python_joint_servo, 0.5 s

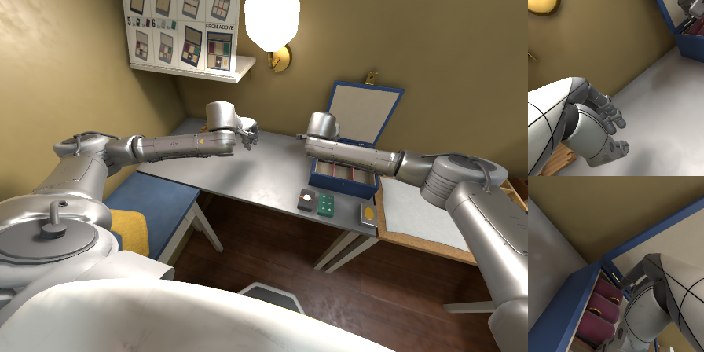R joints 70 28 -81 85 27 -88 76, 759 -93 89, 9 -39 -92, 99 -7 12, 57, tips 10 1 134, 17 100 137, 7 49 68, -11 46 60. L joints 44 60 -55 125 31 -72 67, 633 223 133, 10 -2 -99, -99 12 -10, 17, tips 16 -34 134, 26 -67 136, 7 -67 135, -11 -43 71. Torso joints 692. Base. Camera 129 23 604, 60 17 -78, 28 -96 0
right.servo_j([1.224, 0.487, -1.408, 1.478, 0.473, -1.543, 1.318])
right.gripper.move(0.057)
right.move_thumb(0.010, 0.001, 0.134)
right.move_index(0.017, 0.100, 0.137)
right.move_middle(0.007, 0.049, 0.068)
right.move_ring(-0.011, 0.046, 0.060)
left.servo_j([0.775, 1.056, -0.953, 2.177, 0.543, -1.259, 1.176])
left.gripper.move(0.017)
left.move_thumb(0.016, -0.034, 0.134)
left.move_index(0.026, -0.067, 0.136)
left.move_middle(0.007, -0.067, 0.135)
left.move_ring(-0.011, -0.043, 0.071)
torso.move(0.692)
base.move(0.000, 0.000, 0.000)

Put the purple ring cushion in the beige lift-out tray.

right.servo_j([1.223, 0.487, -1.408, 1.476, 0.473, -1.541, 1.317])
right.gripper.move(0.061)
right.move_thumb(0.010, -0.002, 0.134)
right.move_index(0.017, 0.103, 0.137)
left.move_thumb(0.016, -0.033, 0.134)
